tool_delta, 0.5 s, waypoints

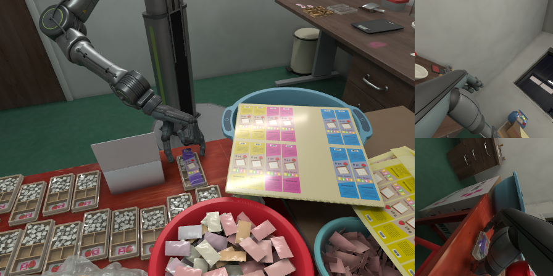R -95 580 646, 14 82 -56, 97 0 25, 51, tips 18 8 148, 18 102 149, 7 52 89, -12 48 79, -26 46 71. L 641 260 1379, -6 12 -99, -99 11 7, 114, tips 18 13 147, 25 -124 148, 5 -124 149, -15 -125 145, -33 -123 122. Camera 601, -4 63 78, 100 6 0

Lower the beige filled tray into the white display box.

R501500504500500500489t500509500i500491500m500500500r500499500l500500500 L500500500500500500500
